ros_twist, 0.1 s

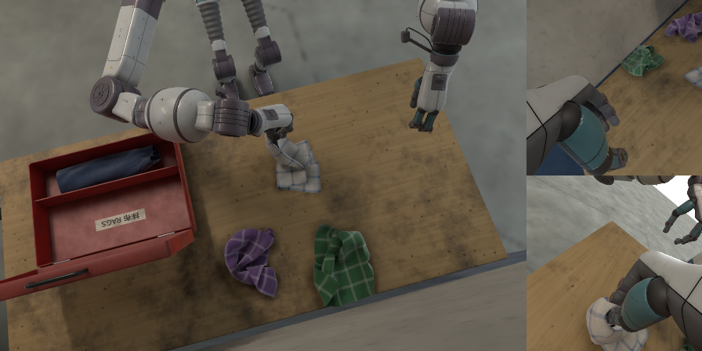R 719 -52 947, 1 -1 -100, -6 100 -1, 0, tips 19 52 153, 29 65 155, 5 61 155. L 817 334 1004, 0 0 -100, -94 35 0, 40, tips 22 -28 153, 30 -88 155, 6 -88 154. Base. Camera 1165 -187 2020, -29 6 -96, 30 95 -4

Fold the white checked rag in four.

right_twist: {linear: {x: -0.134, y: -0.077, z: -0.086}, angular: {x: -0.03, y: 0.00, z: -0.22}}
right_gripper: {position: 0.000}
right_thumb: {thumb_x: 0.000, thumb_y: 0.000, thumb_z: 0.000}
right_index: {index_x: 0.000, index_y: 0.000, index_z: 0.000}
right_middle: {middle_x: 0.000, middle_y: 0.000, middle_z: 0.000}
left_twist: {linear: {x: 0.000, y: 0.000, z: 0.000}, angular: {x: 0.00, y: 0.00, z: 0.00}}
left_gripper: {position: 0.040}
left_thumb: {thumb_x: 0.000, thumb_y: 0.000, thumb_z: 0.000}
left_index: {index_x: 0.000, index_y: 0.000, index_z: 0.000}
left_middle: {middle_x: 0.000, middle_y: 0.000, middle_z: 0.000}
cmd_vel: {linear: {x: 0.000, y: 0.000}, angular: {z: 0.00}}
